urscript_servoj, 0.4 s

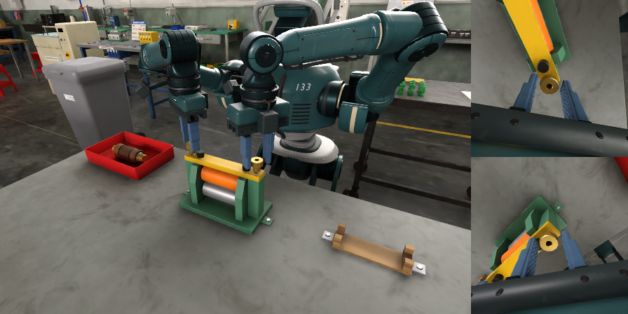R joints 116 23 -91 81 -68 102 -89, 475 -84 1009, 0 0 -100, -50 -86 0, 37. L joints 137 17 -124 82 -43 84 105, 474 87 1009, 0 -1 -100, -83 56 -1, 36. Torso joints 245. Base. Camera 913 302 1294, -74 -45 -50, -51 86 -2
servoj([2.0181, 0.3946, -1.5916, 1.4109, -1.1793, 1.7784, -1.5590]) # right
rq_move(170) # right
servoj([2.3896, 0.2982, -2.1611, 1.4280, -0.7565, 1.4596, 1.8246]) # left
rq_move(171) # left
set_torso([0.245])
set_base([0.000, 0.000, 0.0000])

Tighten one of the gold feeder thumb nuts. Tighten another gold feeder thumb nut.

servoj([1.9626, 0.3947, -1.5071, 1.4171, -1.2393, 1.8270, -2.3977]) # right
rq_move(255) # right
servoj([2.4563, 0.2445, -2.2810, 1.4205, -0.6441, 1.4084, 2.6132]) # left
rq_move(254) # left
set_base([0.000, 0.000, -0.0001])
